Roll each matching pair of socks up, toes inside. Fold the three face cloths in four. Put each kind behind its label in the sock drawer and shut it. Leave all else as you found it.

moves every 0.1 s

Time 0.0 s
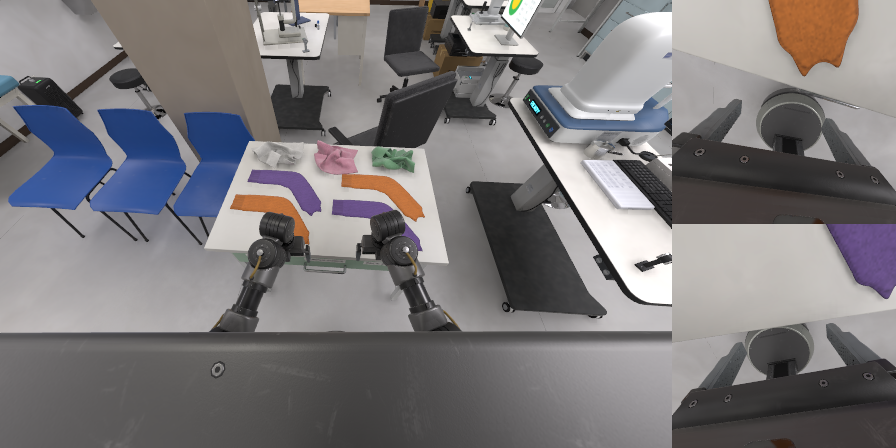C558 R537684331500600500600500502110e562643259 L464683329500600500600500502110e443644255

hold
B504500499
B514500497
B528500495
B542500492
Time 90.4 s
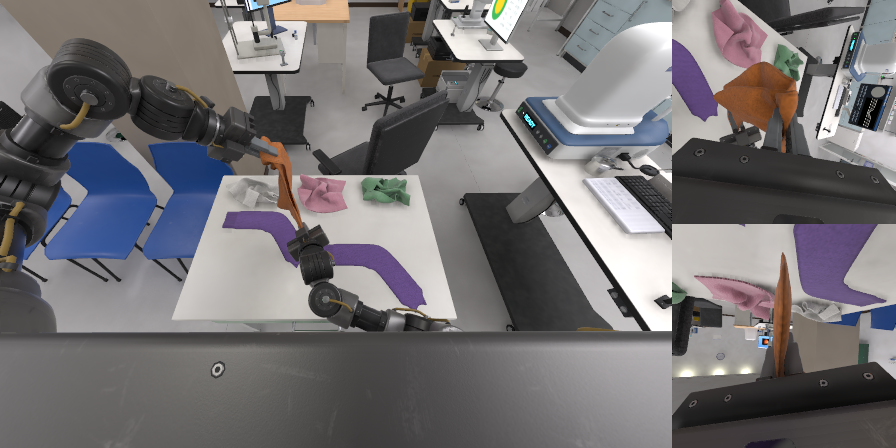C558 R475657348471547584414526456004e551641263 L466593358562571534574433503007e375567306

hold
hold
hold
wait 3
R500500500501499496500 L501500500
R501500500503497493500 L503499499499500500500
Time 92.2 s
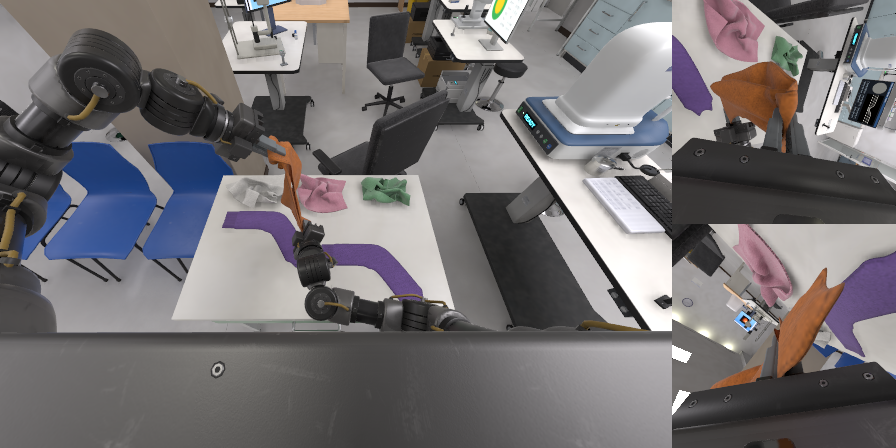C558 R477656350477541589456577453004e552638272 L471592357563572530574433504007e377563309

R502498502507493482500 L505498499499500500500
R502498502507494482500e502496510 L506498499498501500500
R502498502507494483500 L506498499
R502498502507493483500 L506499499
R502498502506493483500 L505499499499500500500
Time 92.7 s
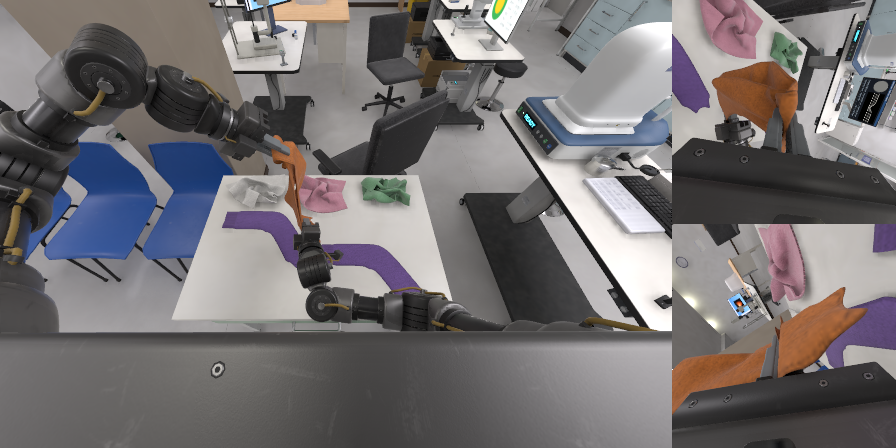C558 R478655351478536591487591461004e553637276 L474591357563572528574433505007e379562311

R502498502507493482500 L505498498
R502498502507494482500e503496510 L505498498498501500500
R502499501507493482500 L506498499
R502498501507493483500 L506498499
R502498502507493483500 L506498499499500499500
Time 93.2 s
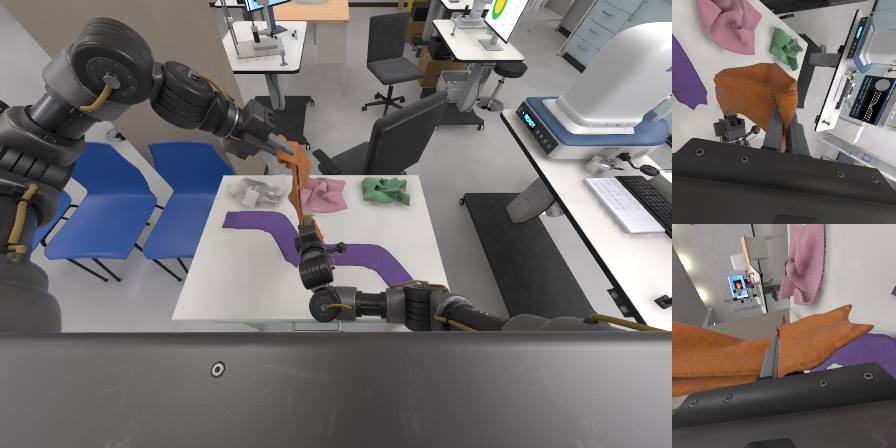C558 R479654352478531592519594473004e555635280 L476590356563573526574433506007e382561313

R502498502507494483500e503501499 L505498498
R501498502507494482500 L505498499499501499500
R501499501507493482500 L505498498499501500500
R502498501506493483500 L505498499e504492504
R502499501505494486500 L505498499499500500500e501490502
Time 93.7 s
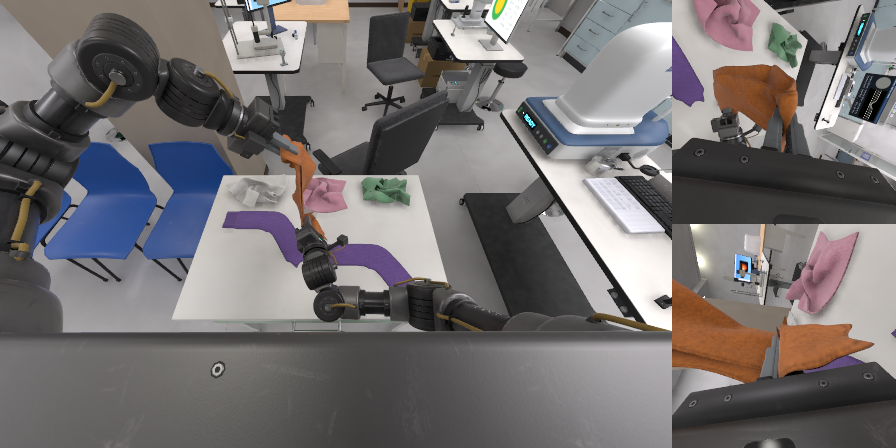C558 R480653353476527593548587487004e557635282 L479590356564573524574433506007e384560314

R501499501504496490500 Le499492500
R500500500503498494500 L501499499
hold
R500500500500500499500
hold
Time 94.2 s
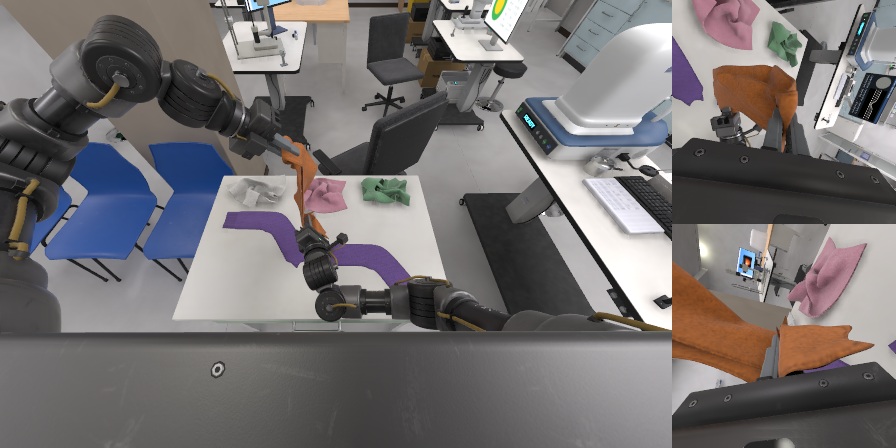C558 R480653353475526593554584491004e558634283 L479590356564573523574433506007e383559314

hold
L501499500
hold
hold
L500499500
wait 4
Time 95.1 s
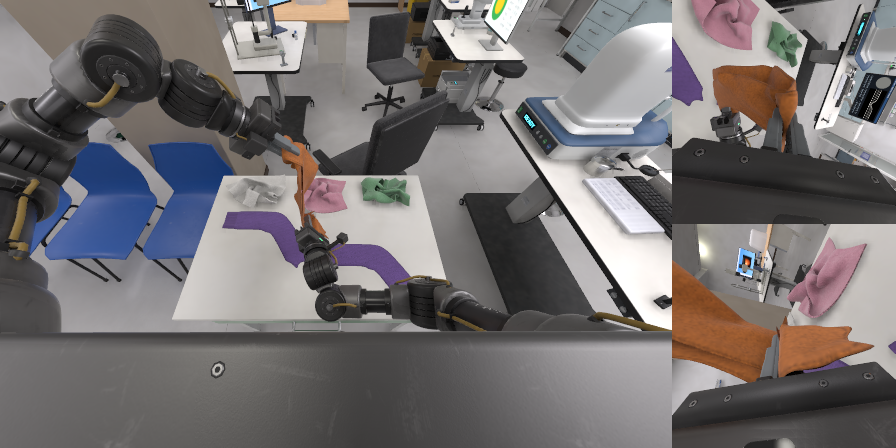C558 R480653353475526593554584491004e558634283 L479590356564573524574433506007e383559314

hold
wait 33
R500500500501499496500 L501500500499501499500
R500500501502498492500e499504497 L501501499
R501500501504497487500 L502502499499501500500
R501500501505497484500e498503496 L502502499499501500500
